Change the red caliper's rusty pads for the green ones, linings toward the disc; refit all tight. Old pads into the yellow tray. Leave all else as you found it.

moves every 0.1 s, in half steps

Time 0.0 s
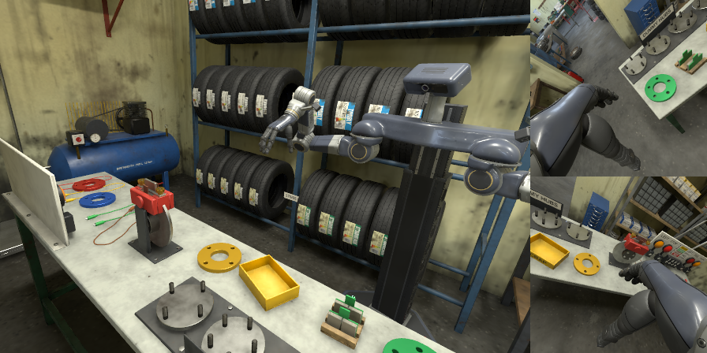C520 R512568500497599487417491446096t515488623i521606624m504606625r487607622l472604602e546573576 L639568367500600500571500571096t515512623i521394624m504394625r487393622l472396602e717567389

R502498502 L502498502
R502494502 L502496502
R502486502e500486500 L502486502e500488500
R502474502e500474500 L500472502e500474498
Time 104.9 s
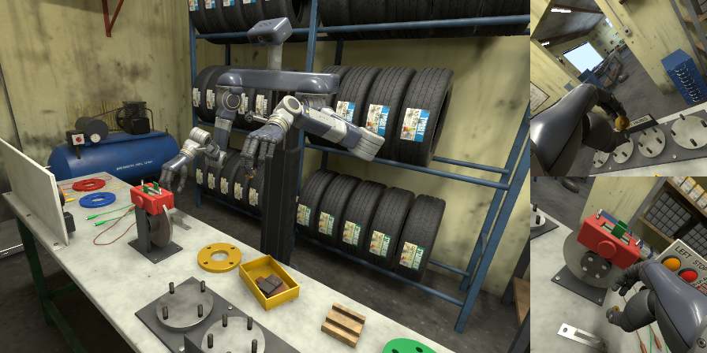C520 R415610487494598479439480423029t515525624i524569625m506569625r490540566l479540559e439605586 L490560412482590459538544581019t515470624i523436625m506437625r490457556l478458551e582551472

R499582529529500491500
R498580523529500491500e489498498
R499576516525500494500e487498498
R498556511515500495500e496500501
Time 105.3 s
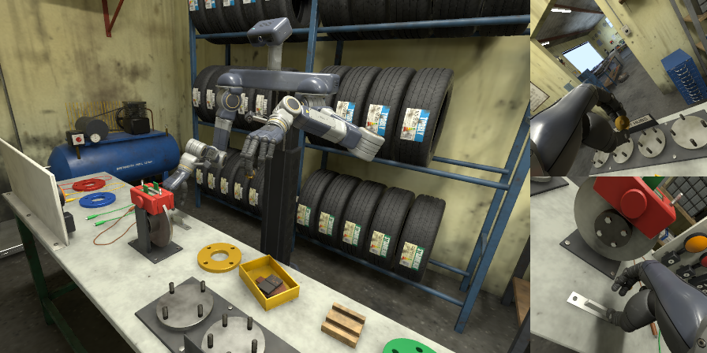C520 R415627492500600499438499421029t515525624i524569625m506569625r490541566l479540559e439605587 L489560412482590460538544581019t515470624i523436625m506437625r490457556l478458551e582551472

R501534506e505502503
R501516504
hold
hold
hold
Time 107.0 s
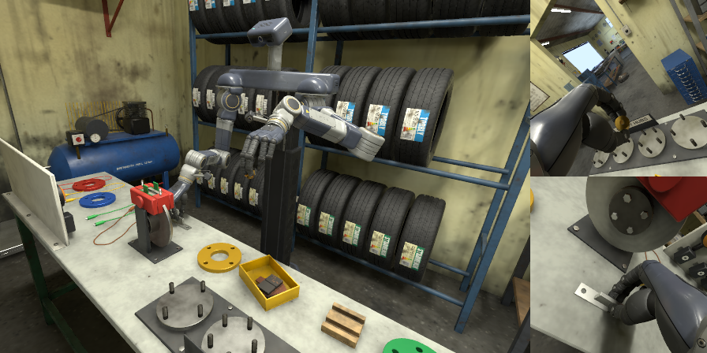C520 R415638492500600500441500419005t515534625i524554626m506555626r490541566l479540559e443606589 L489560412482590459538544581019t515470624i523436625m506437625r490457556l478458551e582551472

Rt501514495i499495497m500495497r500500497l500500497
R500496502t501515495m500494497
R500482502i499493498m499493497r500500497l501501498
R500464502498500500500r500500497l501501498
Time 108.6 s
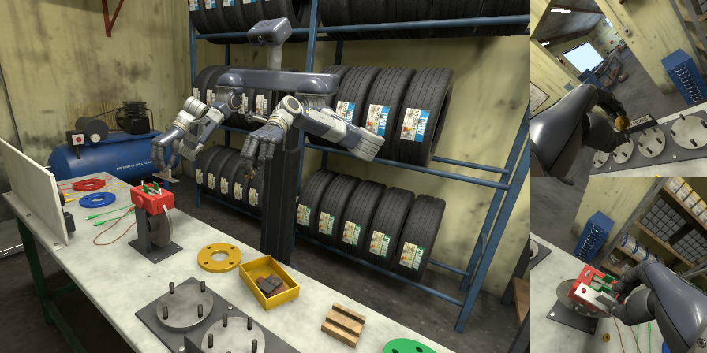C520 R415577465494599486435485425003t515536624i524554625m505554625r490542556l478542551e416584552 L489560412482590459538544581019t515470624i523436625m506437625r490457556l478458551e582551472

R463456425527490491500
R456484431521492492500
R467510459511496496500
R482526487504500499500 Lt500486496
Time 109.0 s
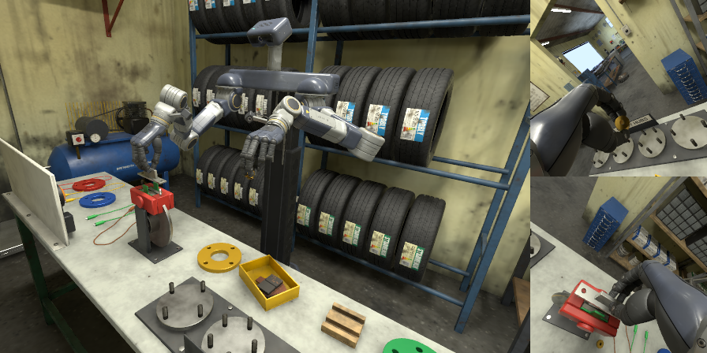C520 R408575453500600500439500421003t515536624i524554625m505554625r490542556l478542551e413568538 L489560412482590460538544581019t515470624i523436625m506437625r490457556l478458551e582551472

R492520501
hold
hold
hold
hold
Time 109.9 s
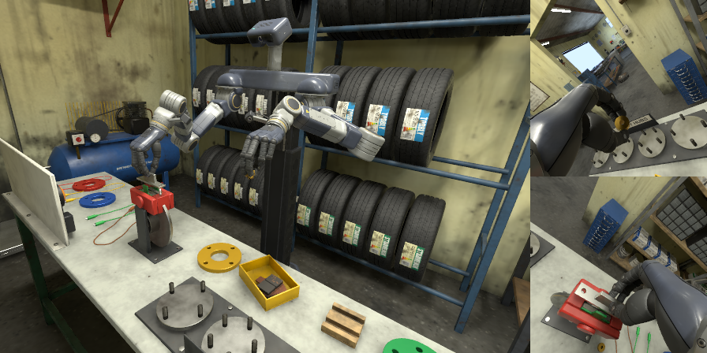C520 R407578453500600497439498421003t515536624i524554625m505554625r490542556l478542551e414571540 L489560412482590459538544581018t514470624i523436625m506437625r490457556l478458551e582551472

R499514504
R498518502
R498520502498500500500 Lt503486496m500506498
R501522504
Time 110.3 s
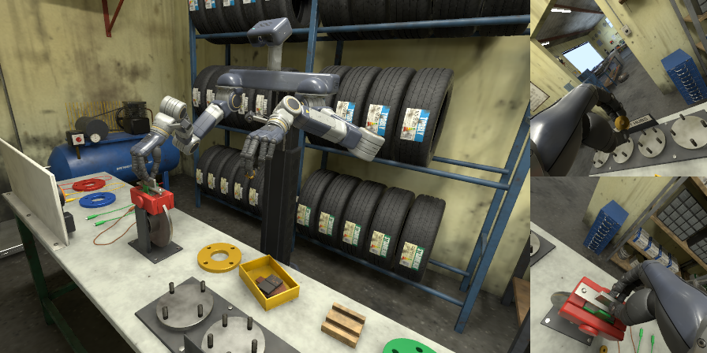C520 R407583453500600496440496420003t515536624i524554625m505554625r490542556l478542551e414574542 L489560412482590459538544581018t514470624i523436625m506437625r490457556l478458551e582551472

R501520504e497506509
hold
R499502504
hold
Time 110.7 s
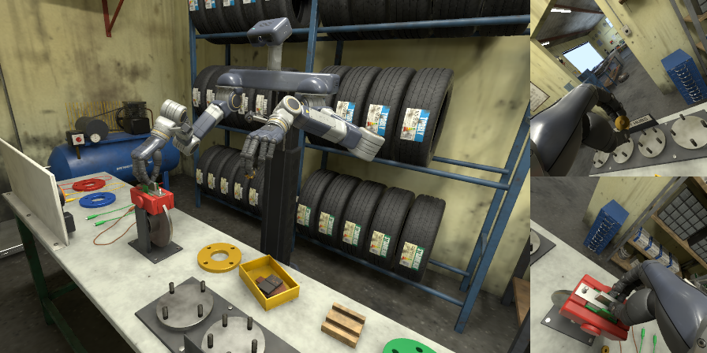C520 R407585453500600495440496420003t515536624i524554625m505554625r490542556l478542551e414575544 L489560412482590459538544581018t515470624i523436625m506437625r490457556l478458551e582551472

hold
R500500502500498500500t501510497i499495498m500495497r500501500
Rt500503499i500498499m500498499
Rt500499500i500501500m500501500r500499500
R499496504t500498500i500502500m500502500r500499500
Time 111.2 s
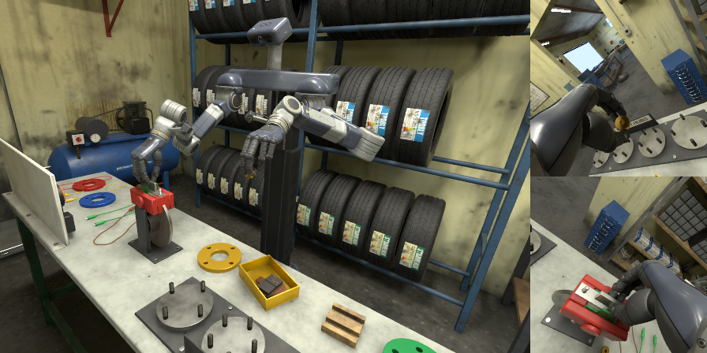C520 R407585453500600496440496420004t515535624i524555625m506555625r490543556l478542551e414575544 L489560412482590459538544581018t515470624i523436625m506437625r490457556l478458551e582551472

R499484504500502500500t500497500i500503500m500504500
R497472509498502500500t500496500i500504500m500504500
R487466533488500502500t500489500i500513500m500513500r500500503l500499504
R476468559479502506500t500483500i500519500m500519500r500499504l500499503
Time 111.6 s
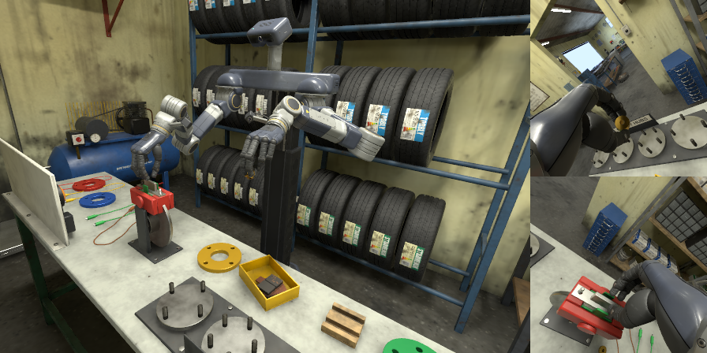C520 R406580455499600492440493420016t515530624i524561625m506561625r490542557l478541551e412576545 L490560412482590460538544581018t515470624i523436625m506437625r490457556l478458551e582551472

R469488570473502511500t500487500r500499507l501498506
R469512570470502515500l500500503
R473532568469502518500r500500504l500500503
R472544564470502517500m501500500l500500502
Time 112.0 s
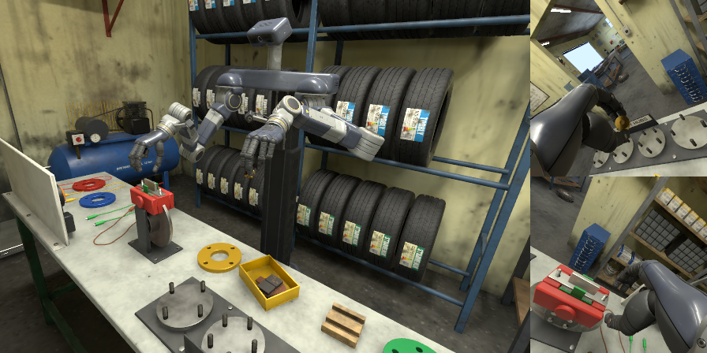C520 R400581468490596473440472425045t515517624i524576625m506577625r490540563l478540557e416592565 L489560412482590459538544581018t515470624i523436625m506437625r490457556l478458551e582551472

R470560560478502512500r500500502
R469576556487502506500
R471590546l500500501
R473594533503500495500
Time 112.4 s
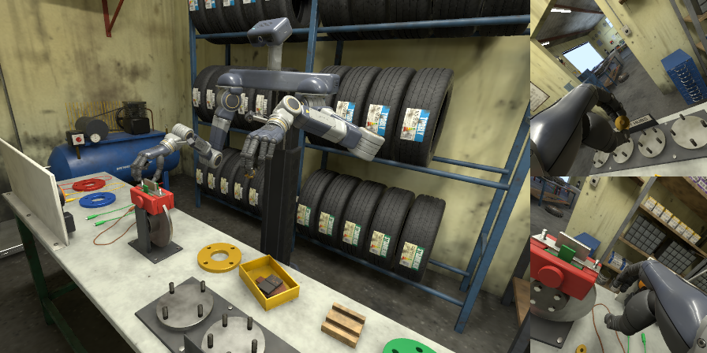C520 R392598481482590460442457431045t515517624i524577625m507577625r490540566l478540558e435604585 L489560412482590459538544581018t515470624i523436625m506437625r490457556l478458551e582551472

R477588518509498482500e511504518
R481576509511496472500l501499501
R485562505513494467500
R488552502510492466500
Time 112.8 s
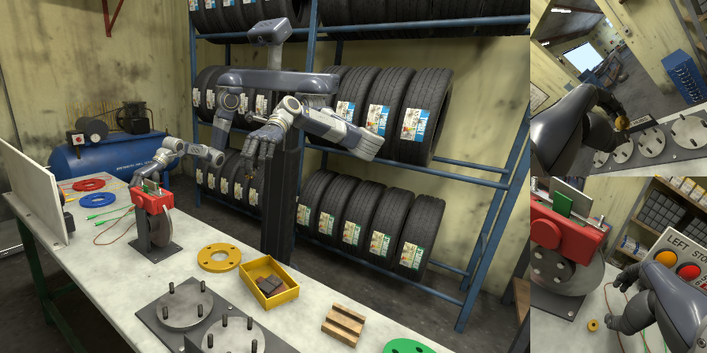C520 R388616483500594467438474426045t515517624i524577625m507577625r490540566l479539560e434604587 L489560412482590459538544581018t515470624i523436625m506437625r490457556l478458551e582551472

R490548500508492466500
R490548500504494465500 Lt500486496
R491552497502494465500
R493554497501496469500
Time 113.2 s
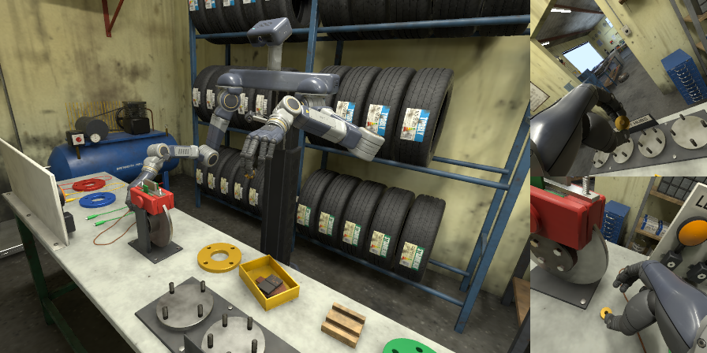C520 R387627483528592472438494422045t515517624i524577625m507577625r490540566l479539560e427601584 L489560412482590459538544581018t514470624i523436625m506437625r490457556l478458551e582551472

R496546499499498480500
R500534502498498490500
R500518502
hold
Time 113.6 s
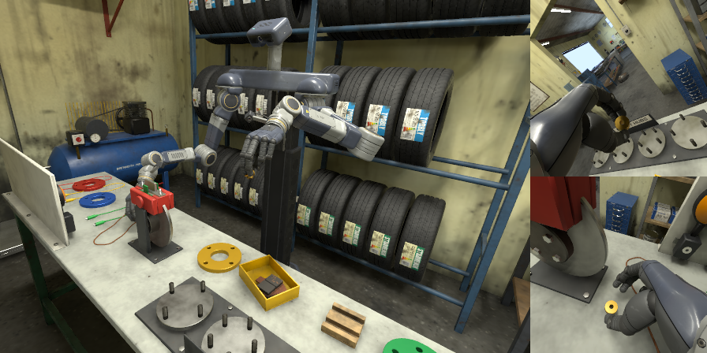C520 R387635482537588472439500421045t515517624i524577625m507577625r490540566l479539560e425601584 L489560412482590459538544581018t514470624i523436625m506437625r490457556l478458551e582551472

hold
hold
R505506503t500505500i500495500m500495500 L497510507500500502500
R507516503498500500500 L494526513503498504500
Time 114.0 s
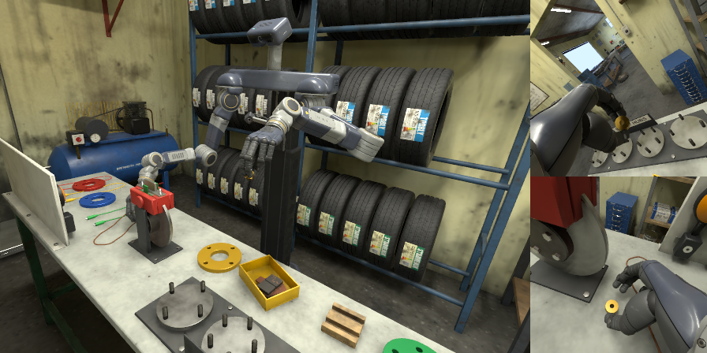C520 R387636483537588471439500421041t515519624i524574625m507574625r490540566l479539560e426601584 L489562413481590460537544582018t514470624i523436625m506437625r490457556l478458551e582552472

R507526503t500505500i500495500m500495500 L482544523506494509500t502486496
R505530503t500504500i500495500m500495500 L465558532509492515500
R502526502t500504500i500495500m500495500 L448560539511490516500e460554501
R500516502t500504500i500495500m500495500 L435554546511486516500e444546493
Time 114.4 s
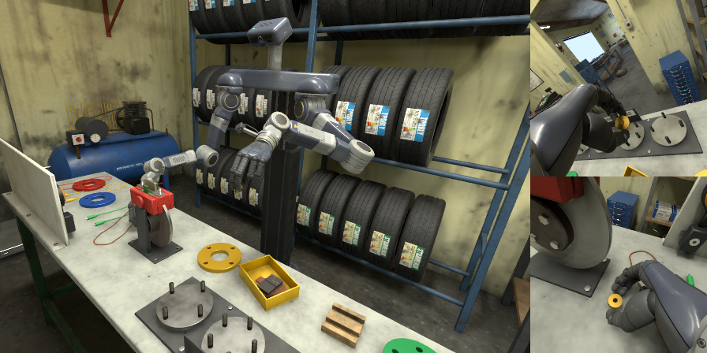C520 R388642482537588471439500421029t515524624i524568625m507568625r490540566l479539560e427601584 L480574420474590465527542587018t514470624i523436625m506437625r490457556l478458551e576563473

R500508502t500504500i500495500m500495500 L425544547509484515500e425540487
Rt500504500i500495500m500495500 L419534546506482513500e410534483
Rt500504500i500495500m500495500 L414526545506478511500e397522481
Rt500504500i499495500m500495500 L412518542508478509500e387508481
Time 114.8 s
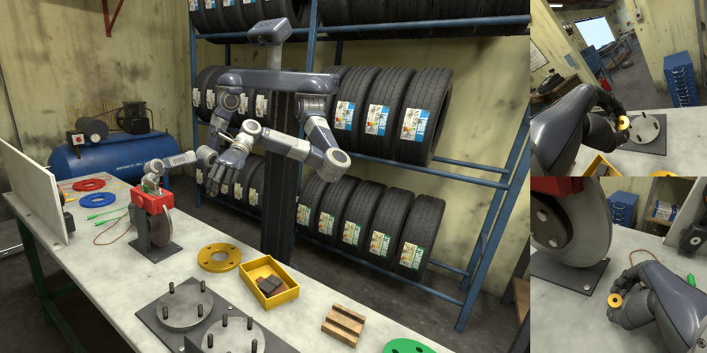C520 R388643482537588471439499421021t515527625i524563626m507563626r490540566l479539560e428602584 L461582430471589466509538592018t514470624i523436625m506437625r490457556l478458551e557570470

Rt500501500i499499500m500499500 L409510540510478508500e382500488
Rt500507498i499497499m499498499r500500499l500500499 L409504540512478510500e384494496
Rt501513496i499495498m499496497r500500497l500500497 L411498538517482513500e395490502
R502498502t501516495i499493497m499494497l501500497 L416494533521486517500e408488508
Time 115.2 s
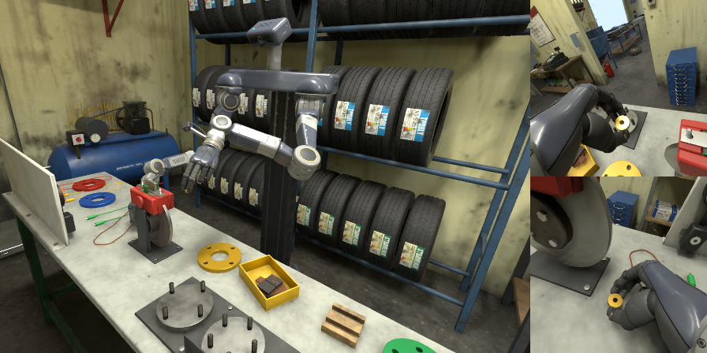C520 R388643483537588471439499421019t515528624i524562626m506562625r490540564l479539558e428602584 L440583438468590471492528596018t514470624i523436625m506437625r490457556l478458551e532569469

R502484502t501514496r500500497 L426494529527490518500e425488513
R500466502500498500500i499492498m500493498r500500497l501501497 L431492526527494518500e437488513
R498436502499492506500e478492502 L433492524525494518500e444486514
R496410503498484514500r500500497l500500498 L437494523523496516500
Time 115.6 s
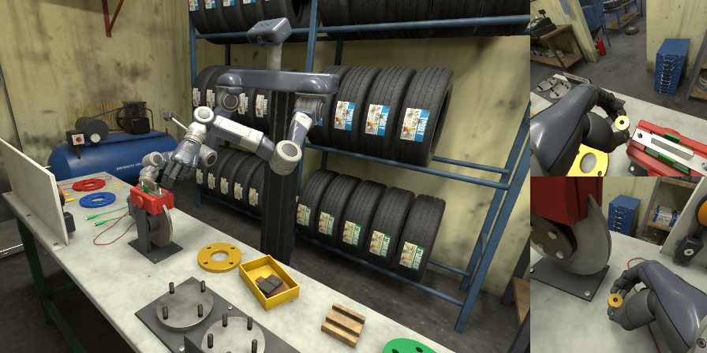C520 R388633483535590472442497418018t515529624i524562626m506562625r491540561l479540555e426601584 L424582444457589488484506598018t514470624i523436625m506437625r490457556l478458551e517566472

R496400503496480523500r499500497l500500498 L454498516514498510500
R500398500495478527500 L475506510507498505500
R503394493497478521500 L493504505t503486496
R504392487498480513500r500501498l500501498
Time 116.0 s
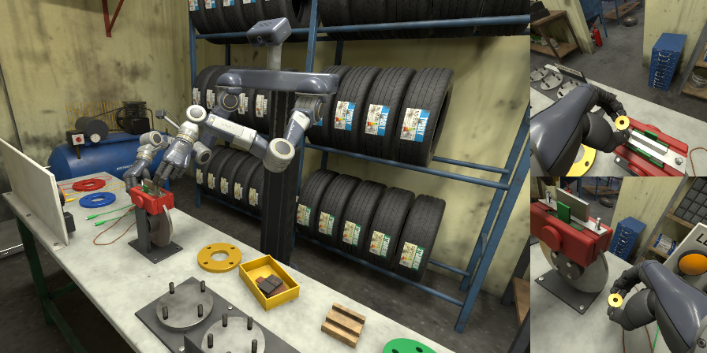C520 R387610482524594475458486410018t515529624i524562626m506562625r490540558l479540553e419598583 L418583446454588492482500598018t515470624i523436625m506437625r490457556l478458551e511565474

R506394479499480504500e432454469
R509398470502482498500e428442460
R515406459506484487500
R523414447508484476500r500502499l500501499
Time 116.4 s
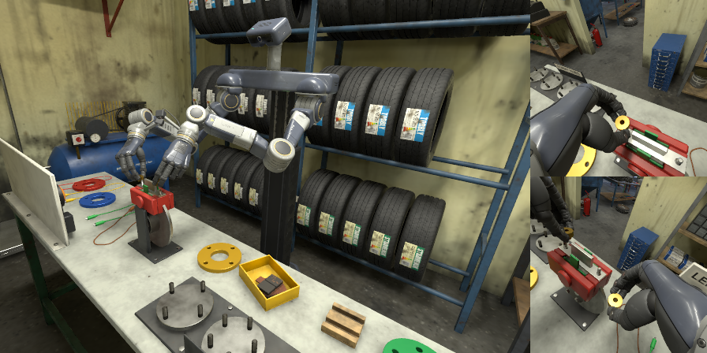C520 R389589474532593481470491405018t515529624i524562626m506562625r490541557l479541551e404586574 L418583446454588492482500598018t516470624i523436625m506438625r490457556l478458551e511565474

R534434435510486474500
R537458433508490478500
R530486450504494487500
R518506475
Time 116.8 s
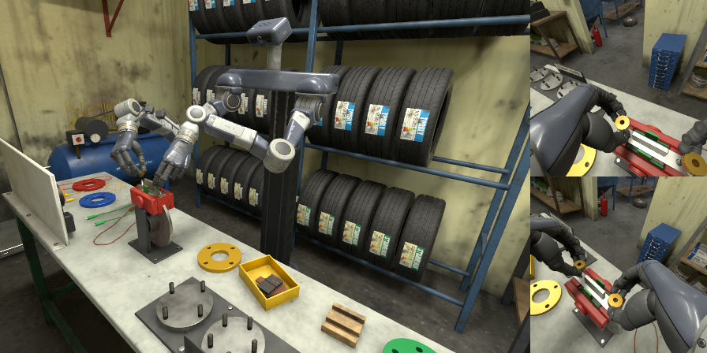C520 R396581463545588489476500403018t515529624i524562626m506562625r490543556l478542551e400574560 L418583445454588492482500598018t516470624i523436625m506438625r490457556l478458551e511565474

R509508492500500498500
hold
hold
hold
hold
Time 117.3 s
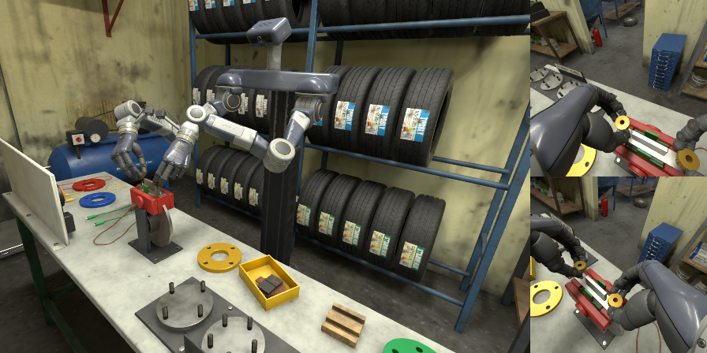C520 R396583462546588488476500403018t515529624i524562626m506562625r490543556l478542551e400574559 L418583446454588492482500598018t516470624i523436625m506438625r490457556l478458551e511565474

Lt500486496
R504498501 L502498500
L504498499
R504498501
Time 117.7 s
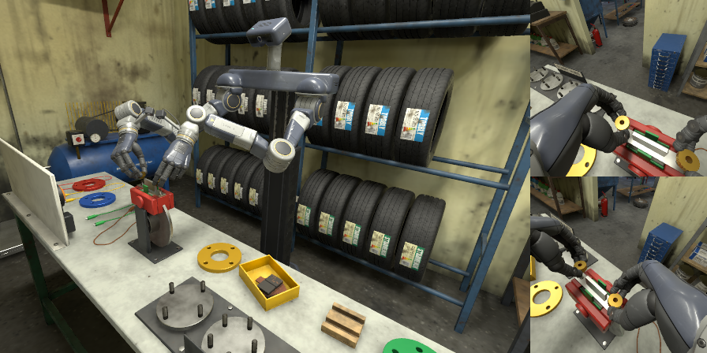C520 R397583462546588488476500403018t515529624i524562626m506562625r490543556l478542551e400574559 L419583445454588492482500598018t515470624i523436625m506437625r490457556l478458551e511565474

hold
hold
R502502500500498502500 L507506503
R502506498 L509512505500498502500
R502510498 L507516503
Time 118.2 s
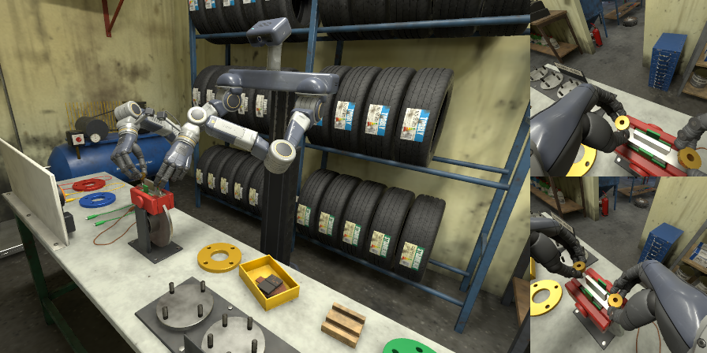C520 R397583461546588489477500403018t515529624i524562626m506562625r490543556l478542551e400574558 L419584446454588492482500598018t515470624i523436625m506437625r490457556l478458551e512567474

R502514500 L504516499
R502516502 L504516499
R502516502500506502500 L502516502500506500500
R503512506500536502500 L502510498500534500500e536508488
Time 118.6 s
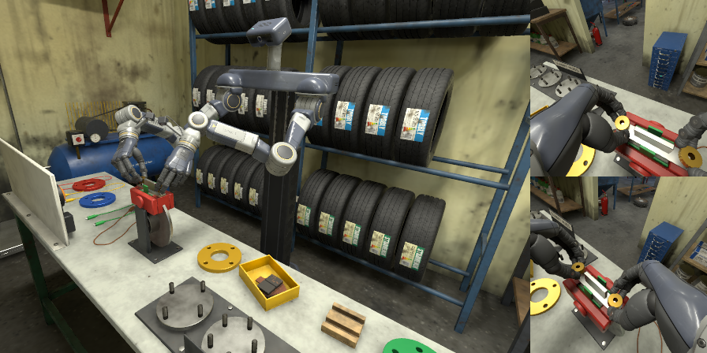C520 R397587461545589488475500403018t515528624i524562626m506562625r490543556l478542551e401576559 L419588446453588492483500599018t514470624i523436625m506437625r490457556l478458551e514569475

R503504508500566500500 L501502494500566500500e561506477
R505500507500578500500 L503500493500580500500
R505500507500576500500 L501500494500576500500
R503498506498548500500 L499500496498546502500
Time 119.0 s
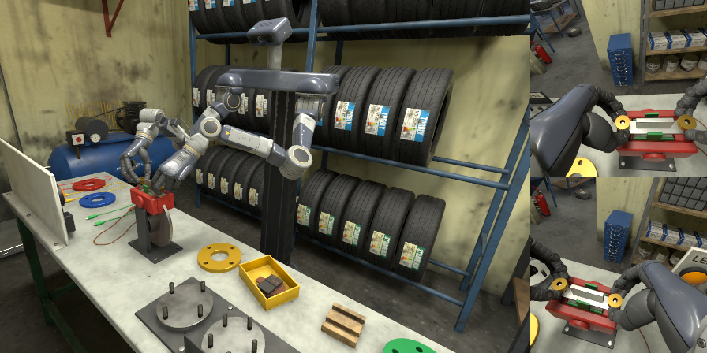C520 R397587461533588467429500430018t514528624i524561626m506561625r490543556l478542551e407584564 L419588445457588517536500593018t515470624i523436625m506438625r490457556l478458551e526570470

L500498500498516502500
R500498502500502500500
hold
hold
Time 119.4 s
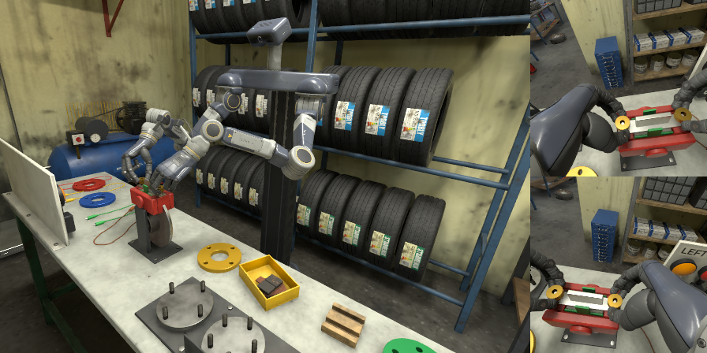C520 R397587461530588464424499435018t514528624i524561626m506561625r490543556l478542551e408585564 L419588445457588520543500590019t515471624i523436625m506438625r490457556l478458551e527570470

hold
R500500502 L500500502
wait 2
Rt501511497i499495498m500496498 L499498504t500489497i499506498m500504498
R500500502t500504499i500498499m500498499 L496498503t500496499i500502499m500501499
R489500498t500499500i500501500m500501500 L494496491t500501500i500499500m500499500
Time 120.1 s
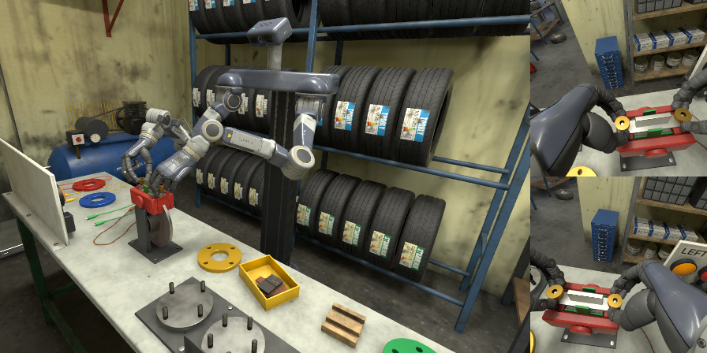C520 R397588461530588464424499435020t514527624i524561625m506562625r490543556l478542551e408585564 L419588445457588520543500590020t515472625i523436625m506438624r490457556l478458551e527570470

R480498489t500498500i500502500m500502500 L498494476500500500500t500502500i500497500m500498500
R494498477t500499499i500504500m500504500e489482484 L517498471t501501500i500495501m500496501e513490492
R520500472t499501499i500505500m500505500 L539500477t500499499i500495500m500495500
R543500491t501504499i500507500m500507500r500500503l500499503 L545498504m500494501r500502504l501502502
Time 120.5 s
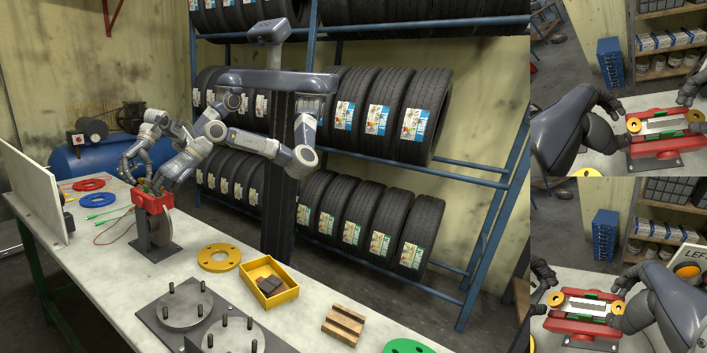C520 R398588458530588464424499435031t514520624i524566625m506566625r490543556l478542551e407583561 L423588441457588520543500590029t515476625i523432625m506433625r490457556l478458551e530569469

R549500516t502504499r500499504 L533500537i500498500r500501503l501503503
R519496539t501502500r500498507l501498506 L500498545r500502507l500501504
R480496550500500500500r500499504l500499503 L466496536l500501503
R458500552t500501501r499501504 L445498532r500500504
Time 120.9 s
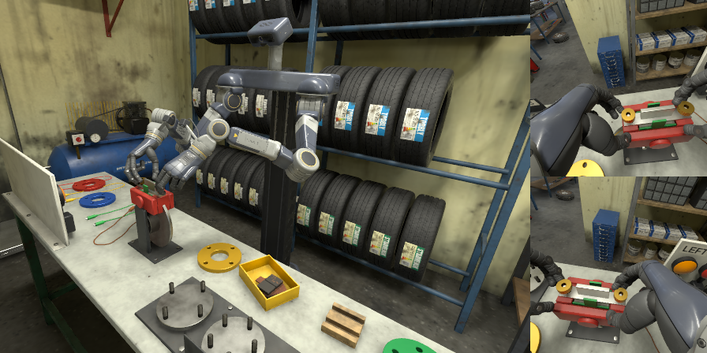C520 R400587464530588464424499435038t515523624i525574626m507578627r490541562l478540556e409587565 L422588447457588519542500591034t515476624i523425626m506430625r490460563l478461556e530571471

R456500548m499490498r500500502l500500502 L437498533r500500502l500500502e449480501
R455498520i498493499m500494499r500500502 L454498504i501506499r500500502l500500502e463476496
R462496480i498495499m500499500 L476498470i500501500r500500502e479478494
R493498457i499499500r500499501l501500502 L511498456l501500502
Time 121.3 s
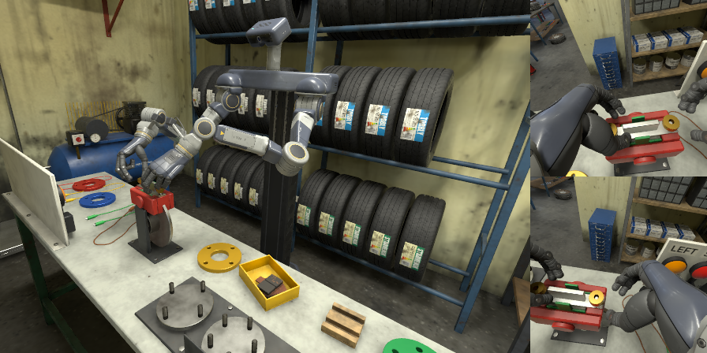C520 R391587467530588464424499435032t515523625i524570625m506569625r490541564l478539558e407586567 L413588447458588520543500590032t515477624i524430625m506430626r490460565l478461557e522567470

R522500452r500499501 L538500463r500500501
R537498457r500499501 L550500473l501500502
R543498468 L555498480l500500501
R553502489t509506500e507502493 L550498506t496493499
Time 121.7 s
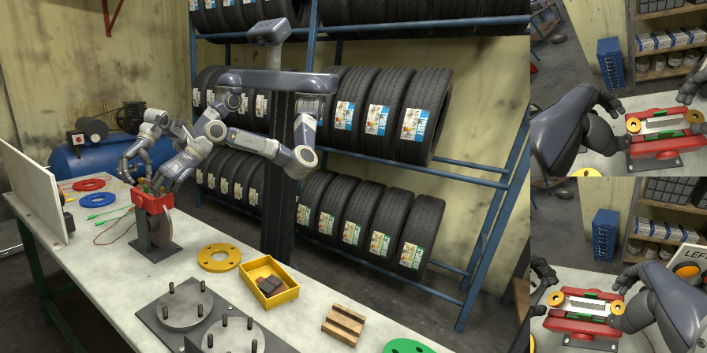C520 R398587458530588464424500435035t513520625i523570625m506570625r490540566l479539559e408583561 L424588441457588520543501590033t515478624i523430626m506430626r490460566l479461559e529569470

R549502514t507508499 L532502535t499497500
R515500538t502502500 L495500543t500499500
R476498551t499500500 L462498537e467488500
R459498554 L445498532t500501500e455480498
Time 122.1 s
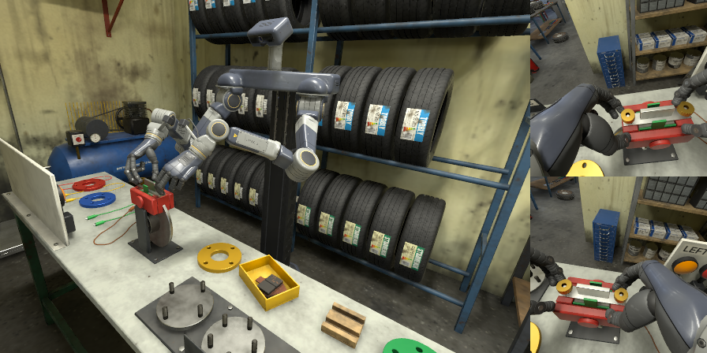C520 R400588464530588464424499435037t516524624i524574626m507577627r490540566l479539559e409587565 L422588447457588519542500591033t515476624i523425626m506430625r490460566l479461559e530571470

R456500548m499491498 L441498535t500501500
R457498520i499493499m499494499 L456496505i501505499
R462496482m500499500 L478496469i500501500
R491498457i500499500 L510498454
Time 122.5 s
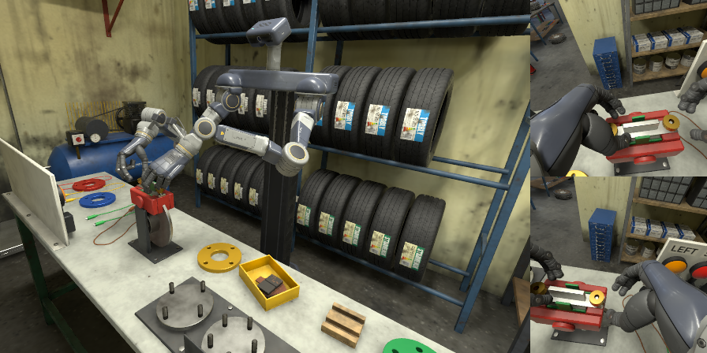C520 R391587467530588464424499435031t515524624i524570625m506569625r490540566l479539559e407586568 L414588447458588520543500590032t515477624i524430625m506430626r490460566l479461559e522568470

R522500452 L536502463
R537500457i500501500m500501500 L550500473
R543498468 L555498480e542508495
R553500487t510505501 L550498506t496493499
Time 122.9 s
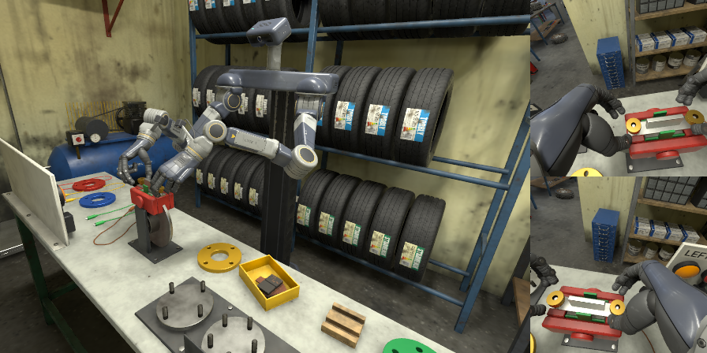C520 R396587459530588464424500435038t510518624i524570625m506570625r490540566l479539559e408583561 L422588441457588520543501590034t515479625i523430626m506430626r490460566l479461559e529569469

R549500514t508507500 L532502535t499497500
R517500538t502502500e504518526 L495500543t500499500
R478498550t499500500e494512534 L464498537
R459500554 L445498532
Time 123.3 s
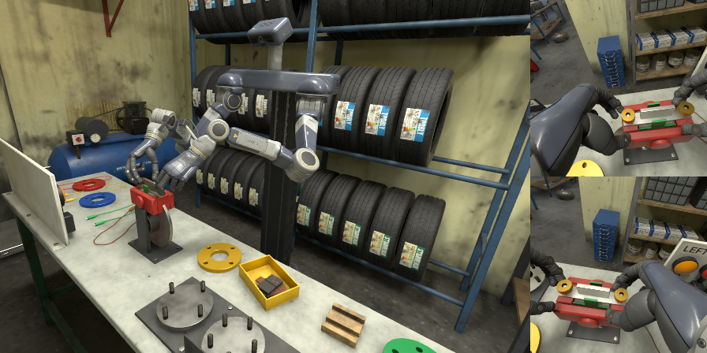C520 R400588464530588464424499435037t516524625i525574626m507578627r490540566l479539559e409587565 L422588446457588519542500591034t515476624i523425626m506430625r490460566l479461559e530571470

R456500548m499490498 L439498535
R457498520i498493499 L456496505i501505499
R462496482m500499500 L478496469e479476494
R491498457i500499500 L510498454i500500499e504484489
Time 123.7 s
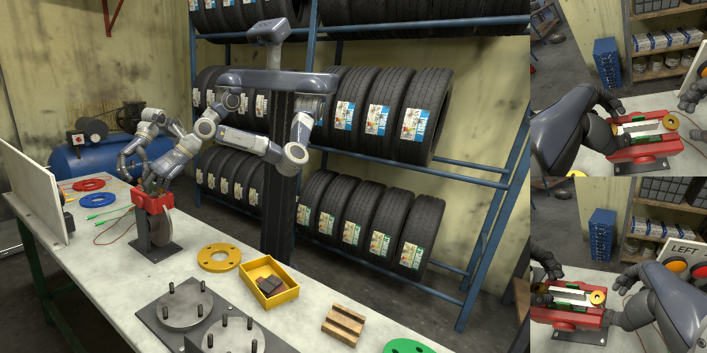C520 R391588467530588464424500435031t515523625i523570625m506569625r490540566l479539559e407586568 L413588447458588520543500590031t515476624i524431625m506430626r490460566l479461559e522567470

R520500452 L536502461i500499500
R535500457m500501500 L550500473
R543498468 L557498480
R555502487t509505500 L550500506t496493499
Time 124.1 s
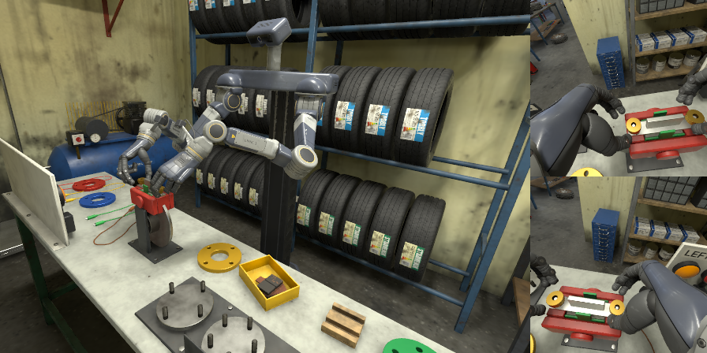C520 R398588458530588464424500435035t512520625i524570625m506570625r490540566l479539559e407583561 L424588441457588520543501590033t515478625i524429625m506430626r490460566l479461559e530570469

R551502514t508508499 L532502535t499497499
R517500538t502502500 L497500543t500499500
R476496551e496510533 L462496539t500501500e469488499
R457498554t499499500e490506536 L445496534
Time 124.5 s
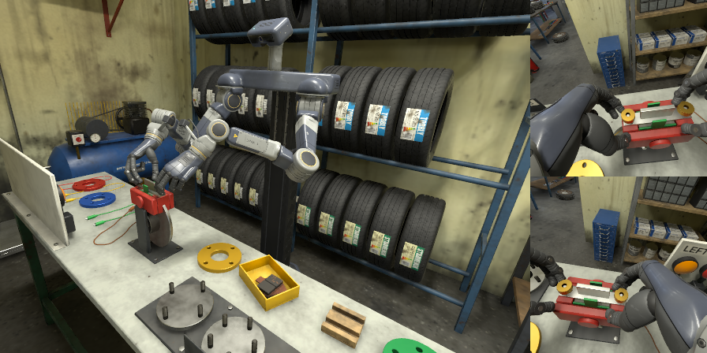C520 R401588463530588464424499435036t516524624i524570625m508578627r490540566l479539559e409587565 L424588446457588519542500591033t515476624i523427626m506430625r490460566l479461559e530571470

R456500550m498491498 L439498535
R457498520t499500500i498493499m499494498 L454498504i500506499
R462496480m500499499 L478498469i500502500
R491498457i500499500 L510498454
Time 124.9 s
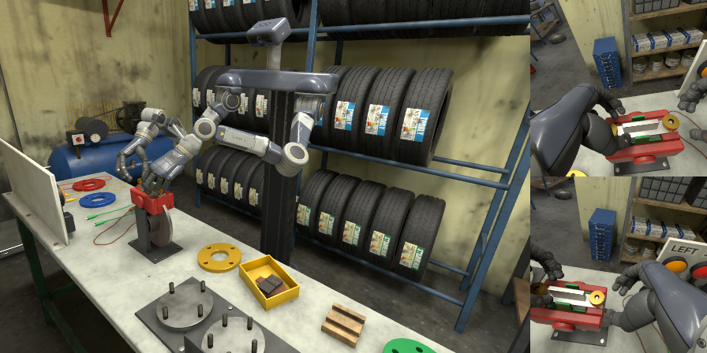C520 R391588467530588464424499435031t515523624i523570625m506569625r490540566l479539559e407586568 L413588447458588520543500590032t514477624i524431625m506430626r490460566l479461559e522568470

R522500452m500501501 L536500461i500499500
R537500457i500501500 L550500473
R543498468 L557498480t497496500e544510495
R553502487t510505500 L550498506t497493499e540512499
